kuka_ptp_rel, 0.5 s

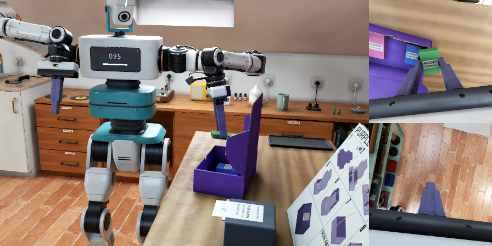R joints 121 42 -103 128 -86 81 -94, 405 -139 1028, 34 0 -94, 0 -100 0, 0. L joints 78 84 -68 120 -94 106 -45, 349 434 967, -2 17 -99, -98 -19 -2, 44. Torso joints 352. Base. Camera 1582 434 1350, -96 -10 -28, -11 99 2

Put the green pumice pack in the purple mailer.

R: PTP_REL {A1 0.08, A2 -0.07, A3 0.07, A4 -0.02, A5 0.11, A6 0.07, A7 0.03}
R: GRIP(0.4)
L: PTP_REL {A1 3.39, A2 -17.19, A3 -5.75, A4 -15.95, A5 -12.47, A6 -0.53, A7 -22.48}
L: GRIP(41.6)
